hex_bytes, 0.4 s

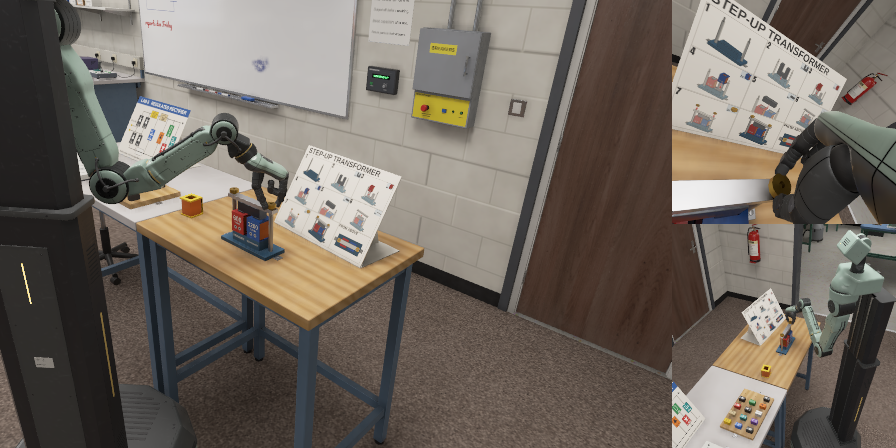R -155 516 1299, 4 100 1, 95 -4 30, 9, tips 12 36 147, 25 74 150, 8 54 76, -14 52 67. Base. Camera 1569, 3 40 92, 100 -7 0

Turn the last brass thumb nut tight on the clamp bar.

7FE7FC7F1800800800E9B7146868757F894F882800800800800800800800800800
